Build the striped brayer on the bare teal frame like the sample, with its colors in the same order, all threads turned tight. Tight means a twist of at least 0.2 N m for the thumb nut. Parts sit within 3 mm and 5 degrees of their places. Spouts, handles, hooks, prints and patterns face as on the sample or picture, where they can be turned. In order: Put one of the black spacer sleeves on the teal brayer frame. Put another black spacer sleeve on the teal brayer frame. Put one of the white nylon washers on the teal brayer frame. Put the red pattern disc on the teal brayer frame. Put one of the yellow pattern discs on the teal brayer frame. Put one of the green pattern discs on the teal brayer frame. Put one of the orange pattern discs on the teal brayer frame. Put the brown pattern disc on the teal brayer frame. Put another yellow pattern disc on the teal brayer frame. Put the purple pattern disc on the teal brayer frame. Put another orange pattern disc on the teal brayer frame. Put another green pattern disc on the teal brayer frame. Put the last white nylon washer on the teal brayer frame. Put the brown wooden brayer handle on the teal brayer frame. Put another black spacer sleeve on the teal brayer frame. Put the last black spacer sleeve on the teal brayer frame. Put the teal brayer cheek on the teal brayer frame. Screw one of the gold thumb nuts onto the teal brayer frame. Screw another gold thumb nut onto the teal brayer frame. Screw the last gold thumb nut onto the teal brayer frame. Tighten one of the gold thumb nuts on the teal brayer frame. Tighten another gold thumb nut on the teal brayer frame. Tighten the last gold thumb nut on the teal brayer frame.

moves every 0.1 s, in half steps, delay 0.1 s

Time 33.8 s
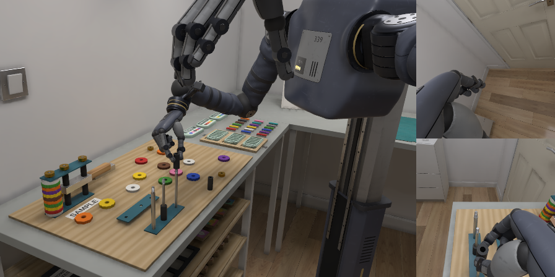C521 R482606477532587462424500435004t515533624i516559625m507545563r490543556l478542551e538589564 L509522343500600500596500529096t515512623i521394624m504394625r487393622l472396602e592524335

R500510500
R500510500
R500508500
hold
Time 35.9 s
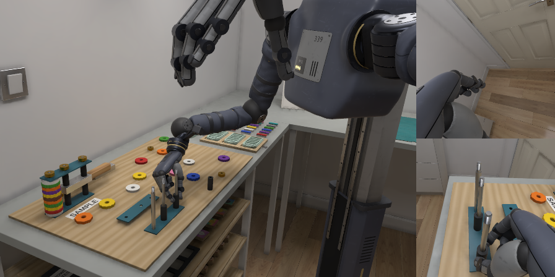C521 R482638476532587462424500434004t515533624i516559625m507545563r490543556l478542551e547594560 L509522343500600500596500529096t515512623i521394624m504394625r487393622l472396602e592524335

hold
R502500499t501510497i501490497
Rt500503499i500497499
R500500500t500499500i500501500
Rt500498500i500502500
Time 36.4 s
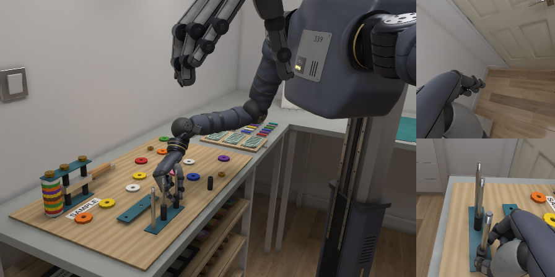C521 R482638476532587462424500435005t515533624i516560625m507545563r490543556l478542551e547594560 L509522343500600500596500529096t515512623i521394624m504394625r487393622l472396602e592524335

Rt500497500i500503500
Rt500496500i499504500
Rt500497500m500500501r500500501l500500501
Ri500503500m500498504r500500503l501498503
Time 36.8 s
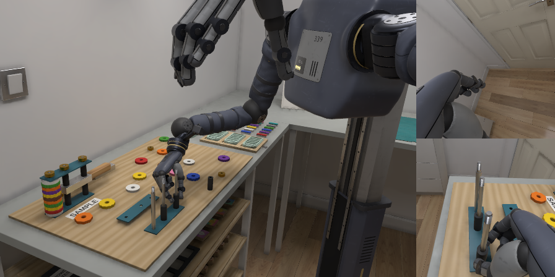C521 R482638476532587462424499435010t515529624i515563625m507545563r490543556l478542551e547594560 L509522343500600500596500529096t515512623i521394624m504394625r487393622l472396602e592524335

Rm500498505r500499503l500499503
Rm499499507r500498506l501498505
Rm499500506l500499503
Rr500500504l500500503
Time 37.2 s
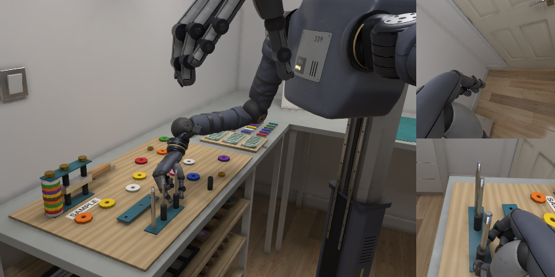C521 R482638476532587462424499435012t515528624i515566625m507543569r490541560l478540555e547594560 L509522343500600500596500529096t515512623i521394624m504394625r487393622l472396602e592524335

R500498500m500500502r500500502l500500502
R500484500m500501502r500500502
R500468500
R501452502r500500502l501500501
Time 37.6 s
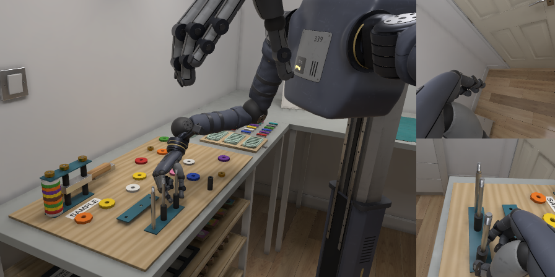C521 R482636476532587462424499435012t515527624i515567625m506543573r490541565l478540558e547593560 L509522343500600500596500529096t515512623i521394624m504394625r487393622l472396602e592524335

R500438500
R500426500
R500420500
R500426500
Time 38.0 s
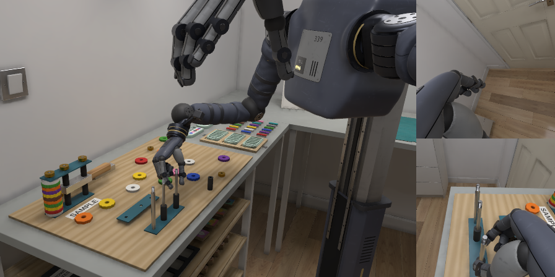C521 R482624476532587462424499435013t515527624i515567625m506544574r490541566l479540559e544592562 L509522343500600500596500529096t515512623i521394624m504394625r487393622l472396602e592524335

R500440500
R500456500
R500468500
R500484500
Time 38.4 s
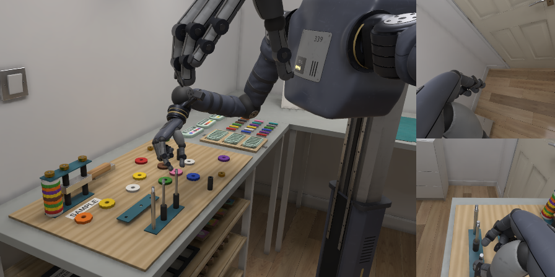C521 R482611476532587462424499435013t515527624i515567625m506544574r490541566l479540559e540590564 L509522343500600500596500529096t515512623i521394624m504394625r487393622l472396602e592524335

hold
hold
Rt500499501i499500500
Rt500495501i499506501
Rt500484502i499518502
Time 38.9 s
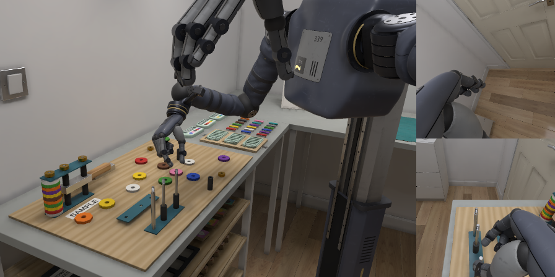C521 R482609476532587462424500435013t514527624i515567625m506544574r490541566l479540559e540590564 L509522343500600500596500529096t515512623i521394624m504394625r487393622l472396602e592524335

Rt501471501i500529500
Rt501468498i501528498
Rt501477496i501521496
hold
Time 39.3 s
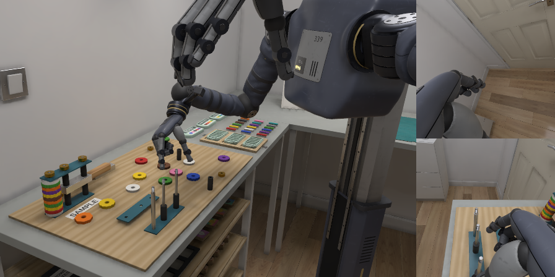C521 R482609476532587462424499435061t515495625i515599626m506544574r490541566l479540559e540590564 L509522343500600500596500529096t515512623i521394624m504394625r487393622l472396602e592524335

Rt500495499
hold
Ri500502499
R497504503t500513502i500493501
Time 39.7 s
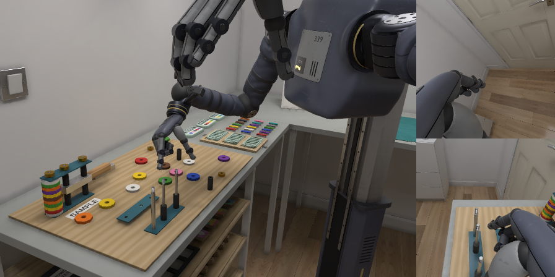C521 R482609476532587462424500435071t515487623i515603624m506544574r490541566l479540559e540590564 L509522343500600500596500529096t515512623i521394624m504394625r487393622l472396602e592524335

R487512511500502500500t500517501i500488501
R473524520500504500500t500514498i500491500
R461534528501506502500t500510493i500495498
R451544534503508501500t500506492i500493489
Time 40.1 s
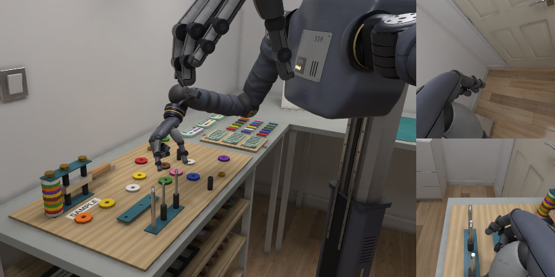C521 R478612479532587461423499436048t515505623i515590626m506544574r490541566l479540559e540589565 L509522343500600500596500529096t515512623i521394624m504394625r487393622l472396602e592524335

R441554542503508501500i500492488
R432560547501508502500t500504492i500497492e488502491
R429564551501510502500t500503497i500500499
R432564547503510501500t500505497i500497500m500500499r500500499
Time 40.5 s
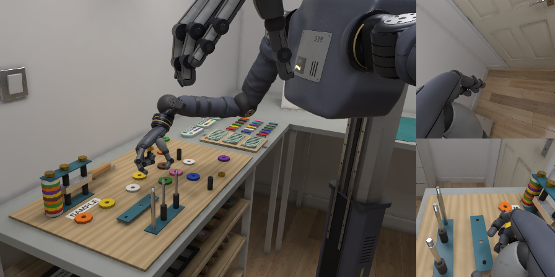C521 R465624489529587460420499441037t516511613i515583615m506544574r490541566l479540559e538589564 L509522343500600500596500529096t515512623i521394624m504394625r487393622l472396602e592524335

R434560547503510501500t500501499i500499500m500499500
R439556543503510501500t500504498i500496499m500500499
R447548538503508501500t500507498i501493499m500500497r500500497l500500497
R459536529503506501500t500508498i501491498m500500497
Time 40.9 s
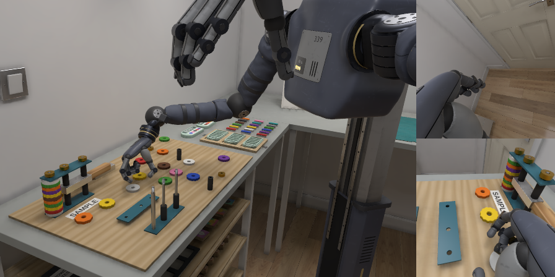C521 R451637498526588460416500446031t516515611i515580615m506544573r490541565l479540559e533589561 L509522343500600500596500529096t515512623i521394624m504394625r487393622l472396602e592524335

R471526521m500500497r500500497
R481516513t499493501i499507498m500500503r500500503l500500502
R492508507501502502500r500500502l500499503
Ri499507499r500500502
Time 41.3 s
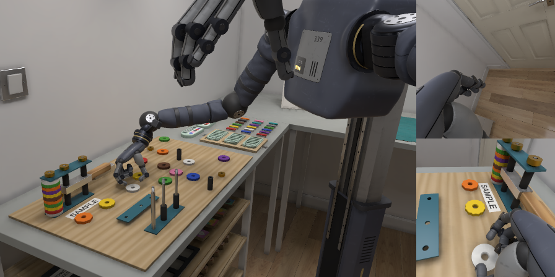C521 R446642502525588460415500448028t515517611i516577613m506543572r490540564l479539558e528588559 L509522343500600500596500529096t515512623i521394624m504394625r487393622l472396602e592524335

R502500499t500497500r500500501
hold
R500504500
R499516498
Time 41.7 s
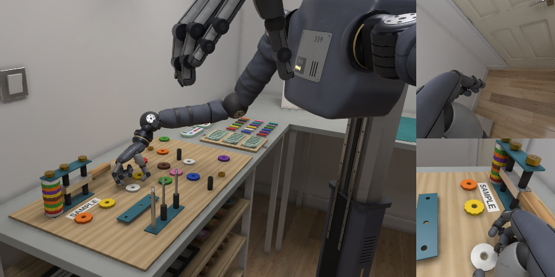C521 R446642502524588460414500449035t515513611i515581612m506544574r490540566l479539559e529589559 L509522343500600500596500529096t515512623i521394624m504394625r487393622l472396602e592524335

R501524497
R501526497
R502520499
R500510500
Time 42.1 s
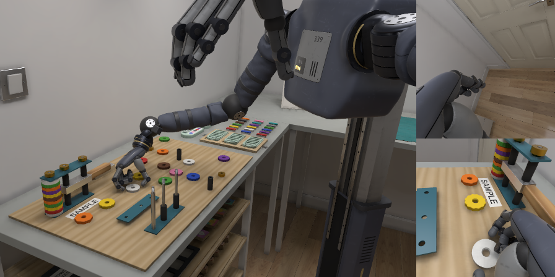C521 R446647502524588460414500448035t515513611i515581612m506544574r490540566l479539559e528589557 L509522343500600500596500529096t515512623i521394624m504394625r487393622l472396602e592524335

hold
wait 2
Rt501505496i501495496
hold
hold
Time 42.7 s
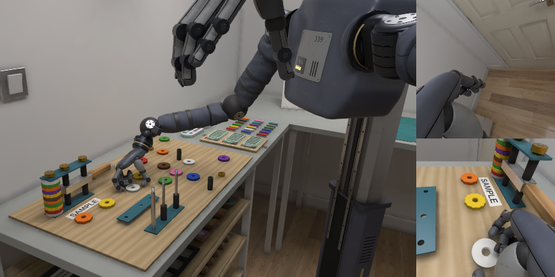C521 R446647502524588460414500448033t516513610i516580611m506544574r490540566l479539559e528589556 L509522343500600500596500529096t515512623i521394624m504394625r487393622l472396602e592524335

Rt500504499i500497499
Rt500505499i500495499
Ri500495500
Rt500500499i500499500
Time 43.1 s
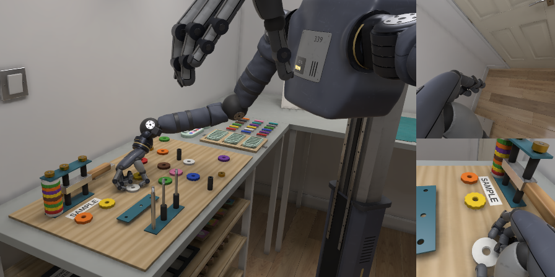C521 R446648502524588460414500448024t516520607i516574608m506544574r490540566l479539559e528590556 L509522343500600500596500529096t515512623i521394624m504394625r487393622l472396602e592524335

Rt500502499i501497498m500500499r500500499l500501499
Rt500506499i501494498m500500497r500500497l501500497
Rt500507499i501493498l501501497
Rt500508499i501492498m500500497r500500497
Rt500507498i501493498m500500497r500500497l501501498
